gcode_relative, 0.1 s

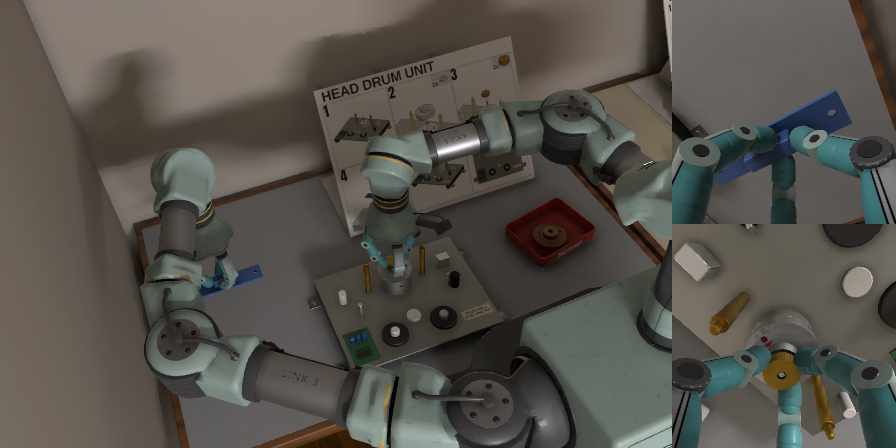R 484 129 91, 0 0 -100, -29 96 0, 19, tips 0 -20 147, 14 8 146, -12 12 146. L 540 433 148, 0 0 -100, 5 100 0, 12, tips 0 14 146, 12 -8 145, -12 -7 145. Base. Camera -284 462 1066, 66 -20 -72, -38 -92 -9

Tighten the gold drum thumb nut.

T1 G91 G1 X0.0 Y0.0 Z0.0 A-0.1 B-0.2 C-11.6 S3.4
T2 G91 G1 X0.0 Y0.0 Z0.0 A0.0 B0.0 C0.0 S0.2
